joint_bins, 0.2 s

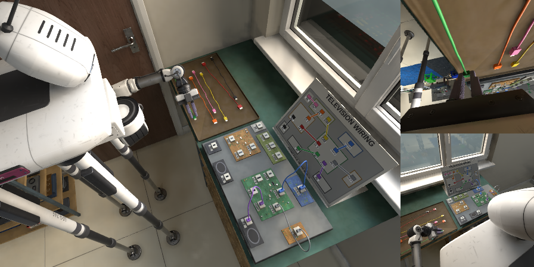R joints -111 72 93 123 -112 -87 76, 511 149 46, 1 -65 -76, 100 1 0, 14. Torso joints 595. Base. Camera 377 -591 1006, 11 54 -83, 93 -36 -11

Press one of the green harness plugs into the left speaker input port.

137 147 114 149 131 134 99 0 128 128 128 128
